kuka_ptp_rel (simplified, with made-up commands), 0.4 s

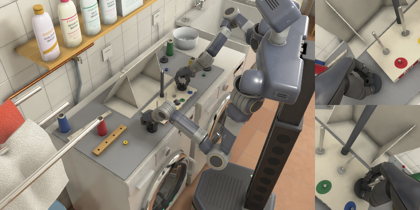R joints 46 82 -119 114 29 -65 96, 451 -160 55, 0 0 -100, 100 -9 0, 17, tips 15 31 124, 24 62 124, 6 64 125, -10 43 56, -22 41 51. L joints 52 22 -60 99 28 -73 -11, 498 176 33, 0 -1 -100, -91 40 0, 16, tips 15 -31 125, 24 -63 126, 6 -61 126, -9 -40 66, -21 -39 60. Torso joints 634. Base. Camera 68 1162 1229, 27 -66 -70, -93 -38 0

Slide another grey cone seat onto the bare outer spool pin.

R: PTP_REL {A1 0.20, A2 1.22, A3 1.43, A4 1.11, A5 1.76, A6 -0.77, A7 -0.68}
R: GRIP(28.3)
R: SET_thumb({thumb_x -0.2, thumb_y -6.8, thumb_z 0.1})
R: SET_index({index_x 0.1, index_y 5.9, index_z 0.8})
R: SET_middle({middle_x 0.1, middle_y 4.4, middle_z 0.1})
R: SET_ring({ring_x 0.3, ring_y -1.5, ring_z 3.3})
R: SET_little({little_x 0.6, little_y -1.0, little_z 4.1})
L: GRIP(0.5)
L: SET_thumb({thumb_x 1.7, thumb_y -12.4, thumb_z -4.8})
L: SET_index({index_x -0.5, index_y 2.2, index_z -1.6})
L: SET_middle({middle_x 0.1, middle_y 3.5, middle_z -2.5})
L: SET_ring({ring_x 0.0, ring_y 0.0, ring_z -3.1})
L: SET_little({little_x -0.1, little_y 0.0, little_z -2.1})
